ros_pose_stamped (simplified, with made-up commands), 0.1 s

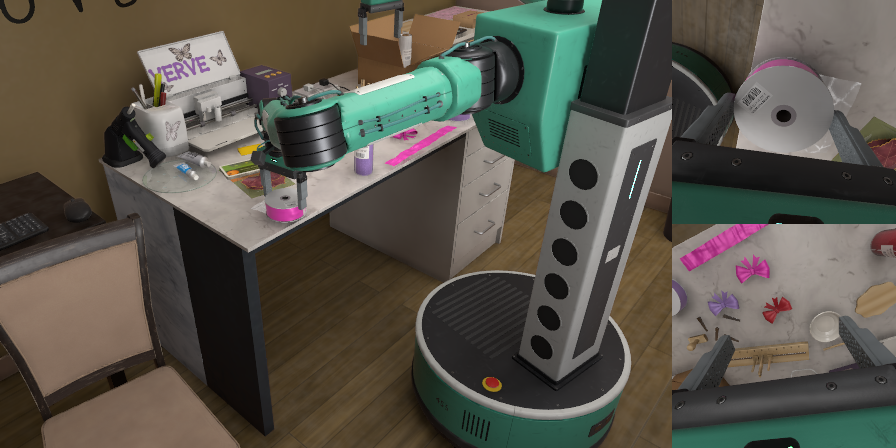R 575 60 974, 0 0 -100, 0 100 0, 110. L 354 522 717, -1 -1 -100, 95 31 -1, 98. Camera -682 1090 1385, 69 -48 -54, -58 -82 -1
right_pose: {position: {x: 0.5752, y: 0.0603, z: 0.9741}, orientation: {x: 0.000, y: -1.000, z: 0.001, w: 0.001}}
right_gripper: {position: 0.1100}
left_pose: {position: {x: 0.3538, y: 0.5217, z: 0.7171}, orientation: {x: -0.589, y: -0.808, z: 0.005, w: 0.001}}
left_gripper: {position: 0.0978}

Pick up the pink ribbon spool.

right_pose: {position: {x: 0.5751, y: 0.0598, z: 0.9742}, orientation: {x: 0.000, y: -1.000, z: 0.000, w: 0.001}}
left_pose: {position: {x: 0.3550, y: 0.5156, z: 0.7364}, orientation: {x: -0.624, y: -0.782, z: 0.001, w: 0.002}}
left_gripper: {position: 0.0878}
